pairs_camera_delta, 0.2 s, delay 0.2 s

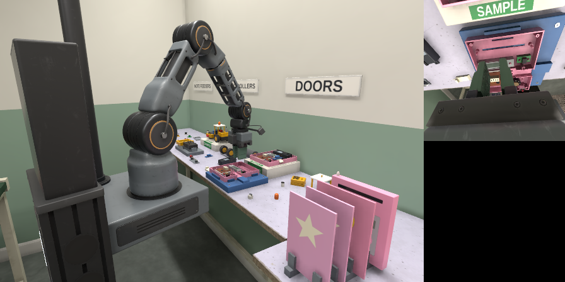R 117 60 1004, 3 97 23, 50 19 -84, 20. Base. Camera 385, -2 -97 -23

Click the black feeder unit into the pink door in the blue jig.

position x=-26 y=-24 z=+106 rotation rx=+0.1 ry=-4.0 rz=-1.0 grip=+20 | base forward=+0 left=+0 turn_left=+0.0
